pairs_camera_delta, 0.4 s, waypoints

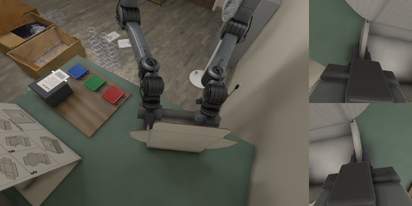R -29 120 623, -11 87 47, -99 -11 -3, 13. L 199 150 625, -11 88 46, -99 -11 -3, 14. Base. Camera 1457, 8 -52 -85

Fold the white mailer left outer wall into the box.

R: position x=+0 y=+0 z=+3 rotation rx=-2.7 ry=-0.4 rz=+0.0 grip=+17 | L: position x=+1 y=-1 z=+8 rotation rx=-2.0 ry=+0.2 rz=+0.3 grip=-10 | base forward=+0 left=+0 turn_left=+0.0
